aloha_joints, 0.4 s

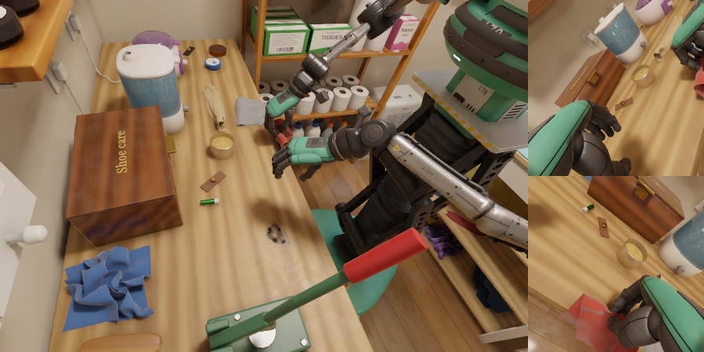R joints -6 46 -26 115 18 -61 42, 372 -227 48, -11 3 -99, 99 0 -11, 0, tips 15 44 122, 20 59 126, 4 57 125, -13 52 122, -27 54 109. L joints 32 35 -64 112 16 -57 35, 423 1 130, 15 -3 -99, -81 57 -14, 40, tips 15 -19 124, 21 -74 125, 4 -74 126, -13 -75 121, -28 -77 109. Torso joints 441. Base. Camera 647 362 614, -24 -58 -78, -96 27 10
[0.557, 0.606, -1.114, 1.955, 0.283, -1.002, 0.619, 0.42, 0.015, -0.019, 0.124, 0.021, -0.074, 0.125, 0.004, -0.074, 0.126, -0.013, -0.075, 0.121, -0.028, -0.077, 0.109, -0.103, 0.799, -0.453, 2.007, 0.314, -1.060, 0.728, 0.00, 0.015, 0.044, 0.122, 0.020, 0.059, 0.126, 0.004, 0.057, 0.125, -0.013, 0.052, 0.122, -0.027, 0.054, 0.109, 0.441, 0.000, 0.000, 0.000]

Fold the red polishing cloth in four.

[0.557, 0.606, -1.114, 1.955, 0.284, -1.002, 0.619, 0.42, 0.015, -0.019, 0.124, 0.021, -0.074, 0.125, 0.004, -0.074, 0.125, -0.013, -0.075, 0.121, -0.028, -0.077, 0.109, 0.020, 0.698, -0.492, 1.821, 0.266, -0.953, 0.672, 0.00, 0.018, 0.064, 0.112, 0.020, 0.043, 0.119, 0.005, 0.049, 0.122, -0.013, 0.052, 0.122, -0.027, 0.055, 0.109, 0.441, 0.000, 0.000, 0.000]
